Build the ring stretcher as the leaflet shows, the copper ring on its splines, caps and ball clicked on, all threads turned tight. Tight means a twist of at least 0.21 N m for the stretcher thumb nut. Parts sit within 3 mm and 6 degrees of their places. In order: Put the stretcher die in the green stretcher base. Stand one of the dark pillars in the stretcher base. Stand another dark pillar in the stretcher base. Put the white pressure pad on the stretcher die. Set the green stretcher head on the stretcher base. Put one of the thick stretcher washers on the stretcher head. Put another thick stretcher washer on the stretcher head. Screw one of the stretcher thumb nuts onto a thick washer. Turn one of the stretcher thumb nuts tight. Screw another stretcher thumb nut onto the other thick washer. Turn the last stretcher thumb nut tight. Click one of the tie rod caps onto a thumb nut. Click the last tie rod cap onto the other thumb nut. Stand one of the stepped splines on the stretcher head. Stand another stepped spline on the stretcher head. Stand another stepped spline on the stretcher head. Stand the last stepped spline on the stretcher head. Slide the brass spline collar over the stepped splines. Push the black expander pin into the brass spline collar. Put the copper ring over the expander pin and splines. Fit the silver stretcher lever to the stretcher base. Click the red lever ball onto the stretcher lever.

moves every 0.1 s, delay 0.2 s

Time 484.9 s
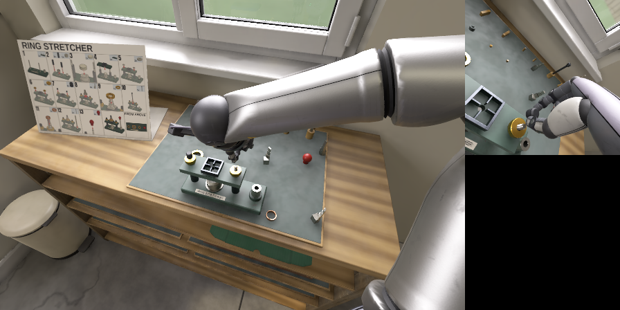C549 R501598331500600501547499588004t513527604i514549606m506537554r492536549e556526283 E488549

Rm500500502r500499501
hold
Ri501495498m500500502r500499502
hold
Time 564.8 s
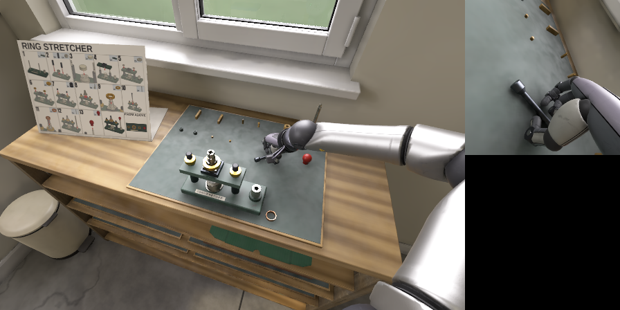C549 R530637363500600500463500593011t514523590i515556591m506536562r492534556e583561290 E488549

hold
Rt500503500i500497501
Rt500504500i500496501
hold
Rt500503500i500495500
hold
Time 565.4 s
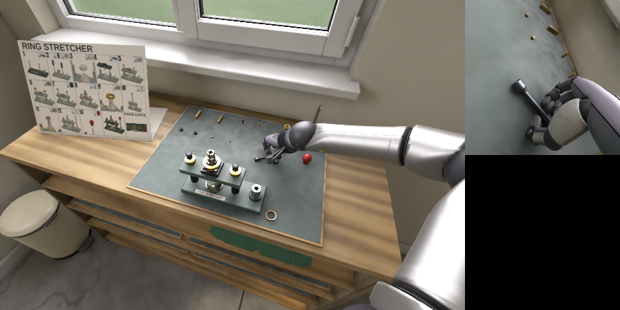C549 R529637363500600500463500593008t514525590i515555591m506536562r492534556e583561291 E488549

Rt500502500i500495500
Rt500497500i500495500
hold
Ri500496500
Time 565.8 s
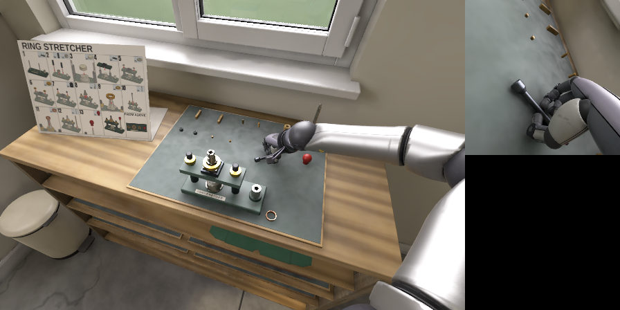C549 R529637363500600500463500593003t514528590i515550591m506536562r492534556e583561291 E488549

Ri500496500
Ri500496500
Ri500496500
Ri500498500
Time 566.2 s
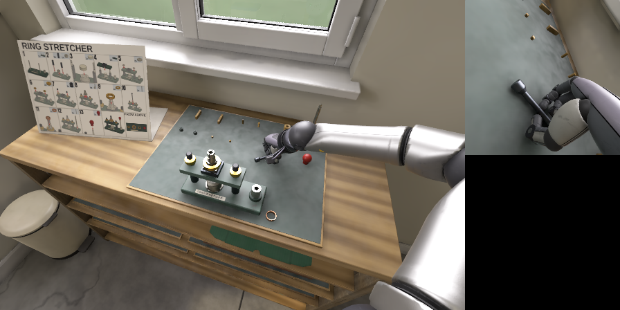C549 R529637363500600500463500593004t514525590i515547591m506536562r492534556e583561291 E488549

Rt500503499i500498499r500500499
R500500498t501505498i501497498m500500497r500500497
R500497498
R500493499
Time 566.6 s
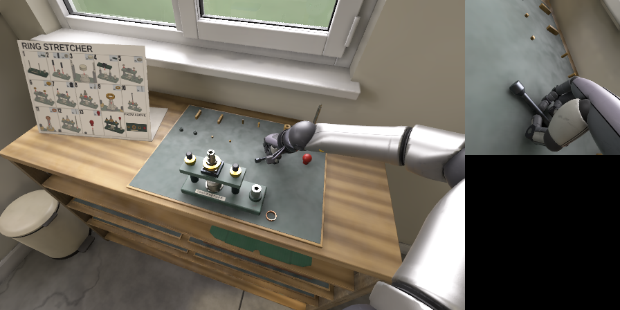C549 R529637363500600500463500593003t514525590i516545591m506536562r492534555e583561291 E488549

R499489499i500497499m500500497r500500498
R499486499r500500498
R499486499t500503500m500500497r500500498
R499486499i501496499m500500497r500500498
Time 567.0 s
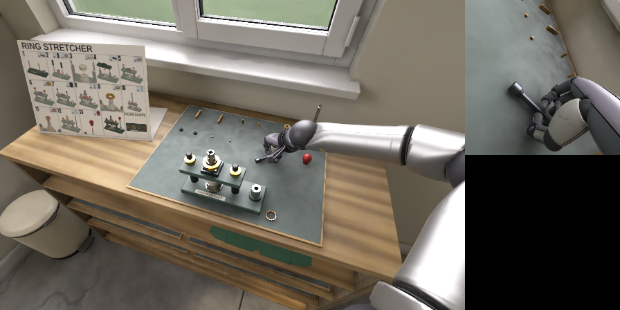C549 R530636363500600500463500593000t515527589i516544591m506536559r492534552e584561290 E488549

Rt500504499r500501498
hold
Rt501505499m500501499r500501499
hold
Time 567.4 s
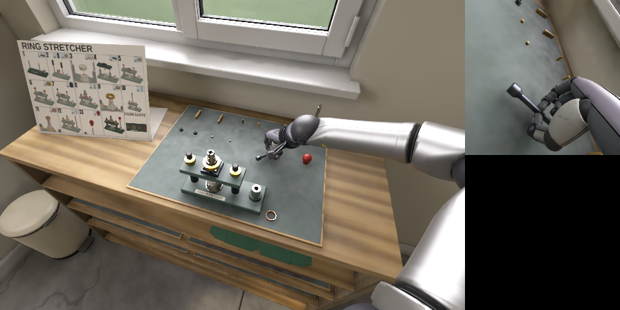C549 R530632363500600500463500593000t514527590i516544591m506536555r492534550e584560289 E488549

hold
R500493500500501500500
R500488501499502501500
R501486503498505504500
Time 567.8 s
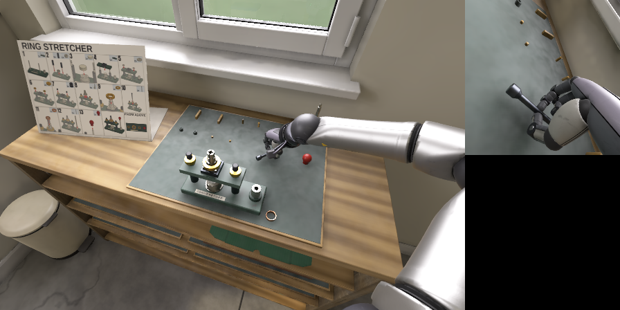C549 R530632363500600500463500593000t514528591i517544592m506537554r492535549e584560289 E488549

R503487505497509507500
R505489508496513511500
R507490509496515513500
R508491510496517515500
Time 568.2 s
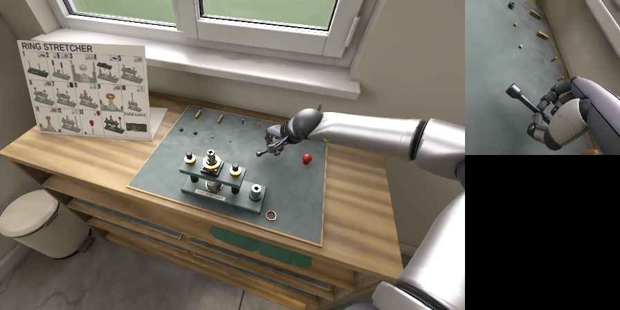C549 R530629364496600498467500594000t514528591i517544592m506537554r492535549e585559288 E488549

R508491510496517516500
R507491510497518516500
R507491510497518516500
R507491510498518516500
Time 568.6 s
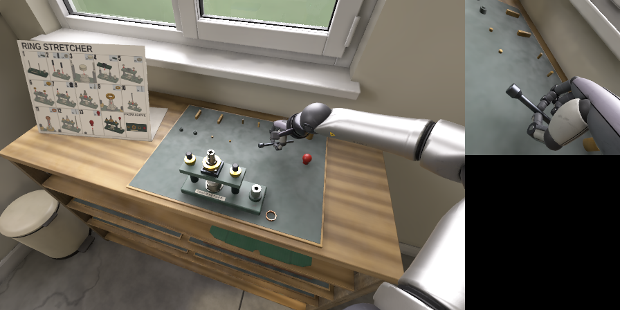C549 R532626367481598496484501599000t514528591i517544592m506537554r492535549e586560287 E488549

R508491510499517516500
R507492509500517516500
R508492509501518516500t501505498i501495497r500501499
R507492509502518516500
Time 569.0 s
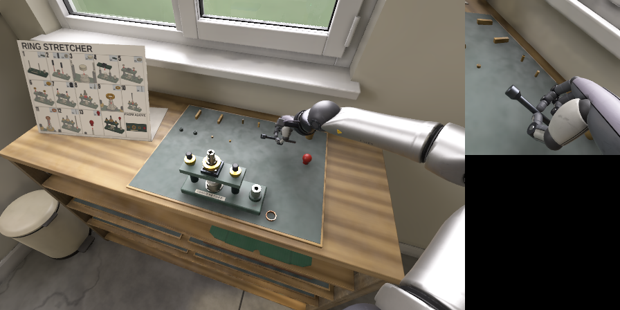C549 R534623370463593499503503600000t515528591i517544592m506537554r492535549e588562286 E488549

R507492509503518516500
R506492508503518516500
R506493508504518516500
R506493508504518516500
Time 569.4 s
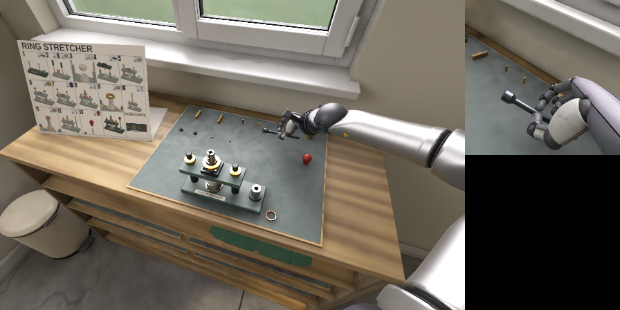C549 R536620374446584510524503597000t515528591i518543592m506537554r492536548e590564283 E488549

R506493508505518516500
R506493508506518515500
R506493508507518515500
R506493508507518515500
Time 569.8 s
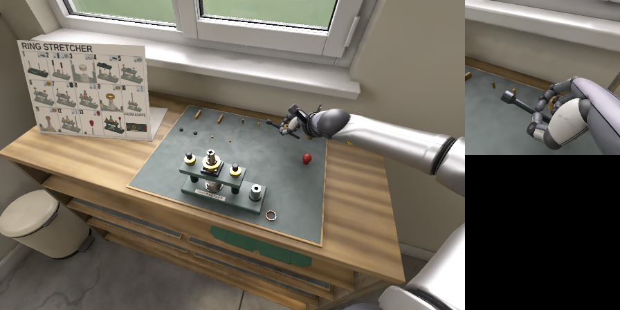C549 R538618377437574523540505592000t515528591i518543592m506537554r492536548e592566282 E488549

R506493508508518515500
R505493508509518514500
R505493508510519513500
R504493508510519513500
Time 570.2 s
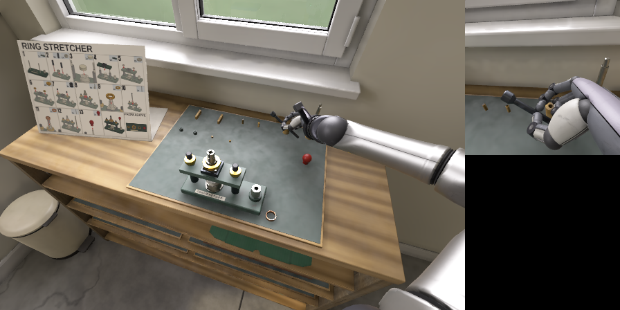C549 R540616380433562541556506583000t515528591i518543592m506537554r492536548e594570281 E488549

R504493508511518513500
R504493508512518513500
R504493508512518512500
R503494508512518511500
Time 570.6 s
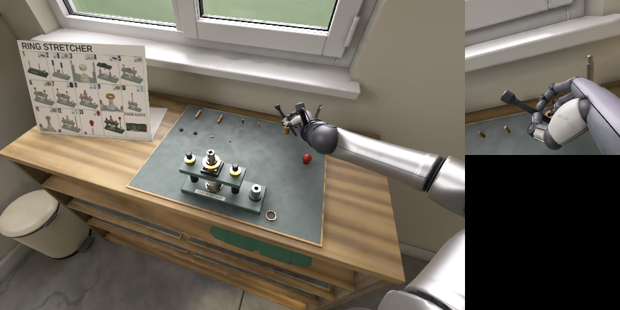C549 R541614384435547560571507571000t515528591i518543592m506537554r492536548e594574281 E488549

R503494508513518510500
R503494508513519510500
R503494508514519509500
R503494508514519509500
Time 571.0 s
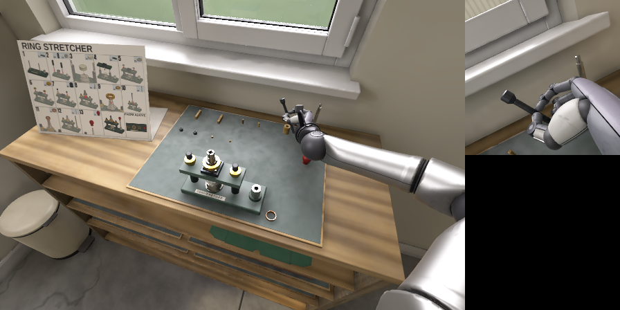C549 R543612387444531577582508557000t515528591i518543592m506537554r492536548e592577284 E488549

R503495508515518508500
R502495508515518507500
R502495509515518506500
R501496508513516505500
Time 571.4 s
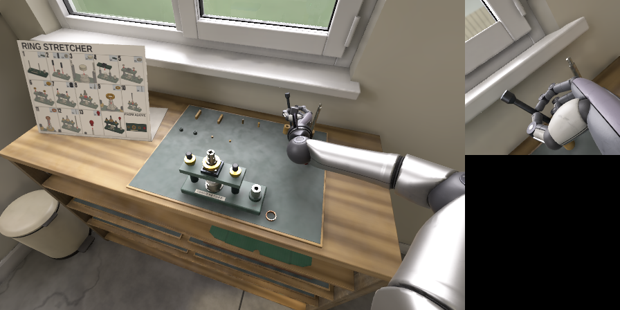C549 R545610390459514590591509540000t515528591i518543592m506537554r492536548e587578290 E488549

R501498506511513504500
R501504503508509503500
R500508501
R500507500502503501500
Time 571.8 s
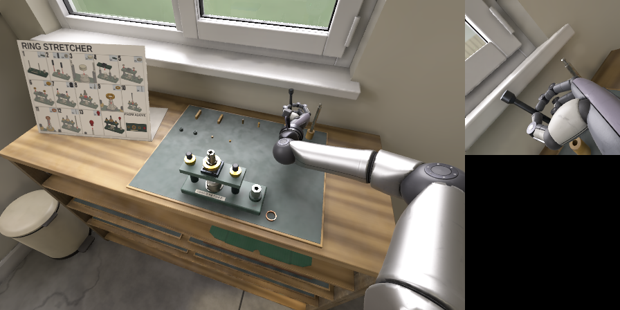C549 R547608393475498597596510525000t515528591i518543592m506537554r492536548e581581296 E488549

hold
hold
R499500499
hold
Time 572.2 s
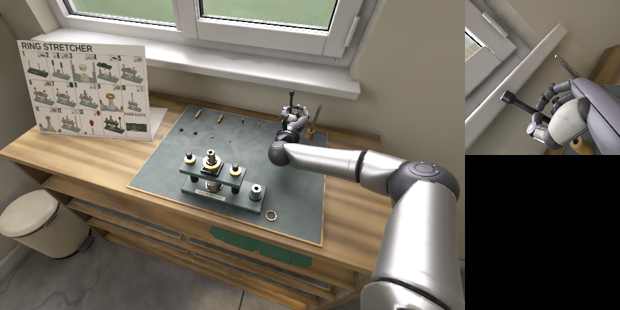C549 R547610394480494598597510520000t515528591i518543592m506537554r492536548e578583298 E488549

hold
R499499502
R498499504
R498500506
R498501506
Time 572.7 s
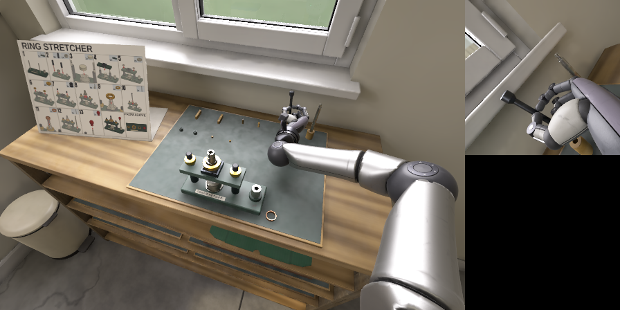C549 R547611394480494598597511520000t515528591i518543592m506537554r492536548e578583298 E488549

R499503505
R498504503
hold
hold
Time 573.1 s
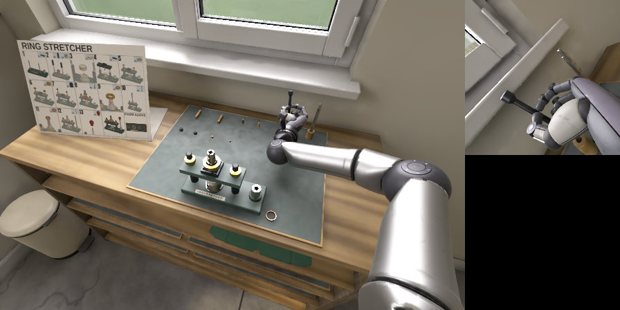C549 R547612396480494598597511520000t515528591i518543592m506537554r492536548e576583300 E488549

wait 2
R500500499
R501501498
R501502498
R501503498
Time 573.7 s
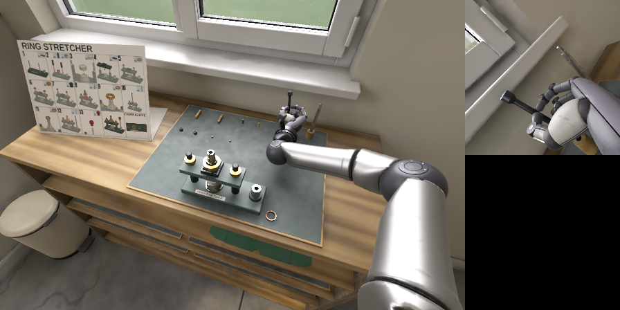C549 R547612396480494598597511520000t515528591i518543592m506537554r492536548e576584300 E488549

R500504498
R500504498
R500503497
R500502496499500499500
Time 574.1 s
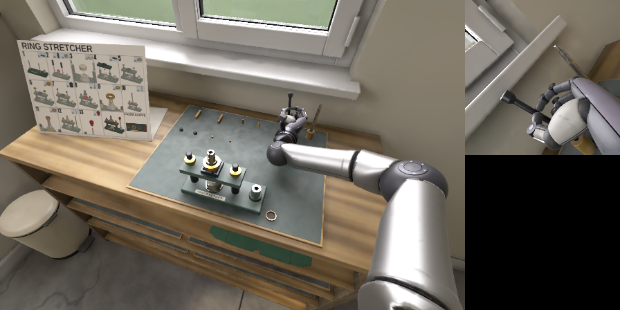C549 R547614396480494598597511520000t515528591i518543592m506537554r492536548e576584300 E488549

R500500495e505503496
R500500494498500499500
R501500493
R501500493498500500500
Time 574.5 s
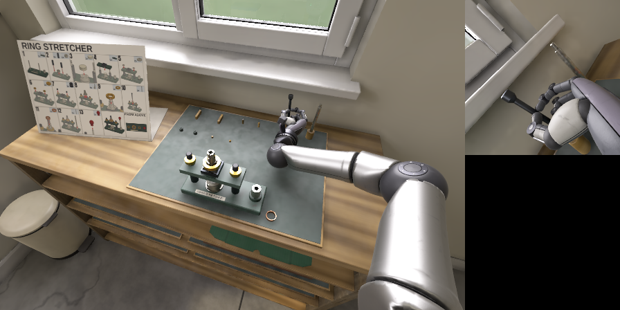C549 R547615395480494598597510520000t515528591i518543592m506537554r492536548e576584299 E488549

R501501493498499500500
R501502494498499500500
R501503495498500499500
R500504496
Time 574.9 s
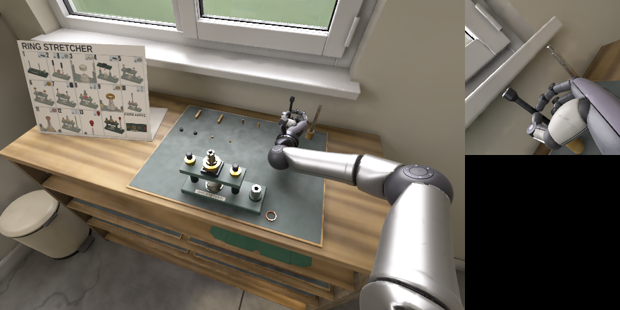C549 R548615393480497598597510520000t515528591i518543592m506537554r492536548e578585298 E488549

R500503497
R500502498499500500500
hold
hold
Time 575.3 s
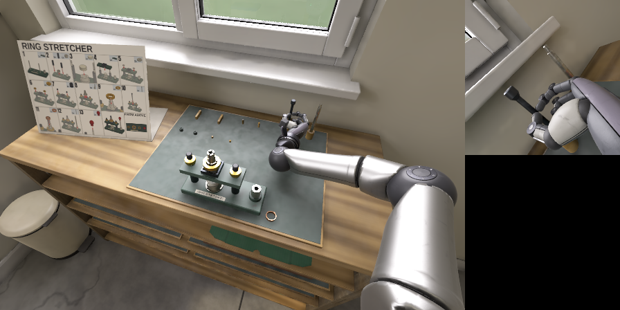C549 R548617392480498598597510520000t515528591i518543592m506537554r492536548e579585297 E488549

hold
R499501499
R499504499
R499506499
R499506499
